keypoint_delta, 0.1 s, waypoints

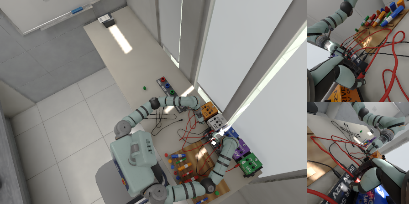R 312 1412 357, -1 100 0, -51 -1 86, 20, tips 13 23 104, 18 55 105, 3 56 105. L 225 1413 494, 11 99 6, -47 0 88, 8, tips 12 -27 104, 18 -48 105, 3 -48 105. Base. Camera 1509, -8 90 42, 100 8 0

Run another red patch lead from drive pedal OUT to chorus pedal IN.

R500499500501501496497500503t500500500i500500500m500500500 L510500506505500492497500506t505461477i498524487m501516491 B500499500
